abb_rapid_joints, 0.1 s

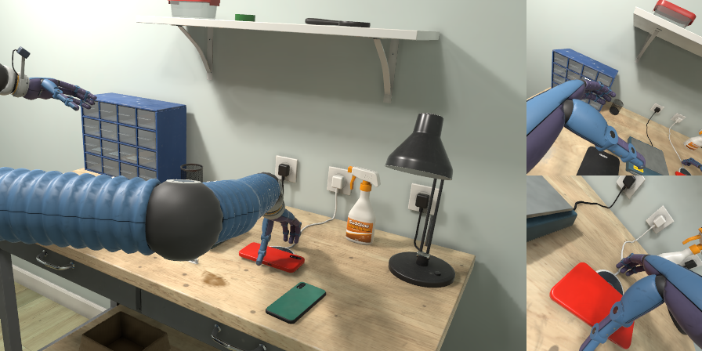R joints 100 72 -111 93 74 -41 29, 765 -589 21, 2 0 -100, 100 2 2, 116, tips 15 -41 131, 23 124 134, 6 123 136, -10 123 131. L joints 85 37 -66 135 -149 87 -35, 619 -34 370, 50 -76 -42, -84 -55 0, 116, tips 15 27 139, 23 -111 142, 6 -111 142, -11 -111 137. Torso joints 392. Camera -271 -1146 611, 82 48 -30, 52 -85 5
T_ROB_R: MoveAbsJ [99.7,72.2,-111.2,93.4,73.8,-41.3,29.1], vmax, fine, tool0;
T_ROB_R: g_MoveTo 116.2;
T_ROB_R: Set_thumb [15.2,-40.6,130.8];
T_ROB_R: Set_index [23.3,123.9,134.4];
T_ROB_R: Set_middle [5.7,122.6,135.7];
T_ROB_R: Set_ring [-10.3,123.4,130.6];
T_ROB_L: MoveAbsJ [84.9,37.4,-66.5,134.6,-148.6,87.2,-35.1], vmax, fine, tool0;
T_ROB_L: g_MoveTo 116.2;
T_ROB_L: Set_thumb [15.1,26.8,138.8];
T_ROB_L: Set_index [23.0,-110.9,142.2];
T_ROB_L: Set_middle [6.0,-110.8,142.1];
T_ROB_L: Set_ring [-10.5,-111.5,137.5];
Set_torso [391.8];

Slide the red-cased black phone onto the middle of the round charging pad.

T_ROB_R: MoveAbsJ [99.1,71.5,-111.3,92.5,74.1,-41.3,28.8], vmax, fine, tool0;
T_ROB_R: Set_thumb [15.1,-37.7,132.7];
T_ROB_R: Set_index [23.3,120.3,136.6];
T_ROB_R: Set_middle [5.7,119.4,136.9];
T_ROB_R: Set_ring [-10.3,120.0,132.6];
T_ROB_L: MoveAbsJ [85.0,37.4,-66.5,134.6,-148.6,87.3,-35.1], vmax, fine, tool0;
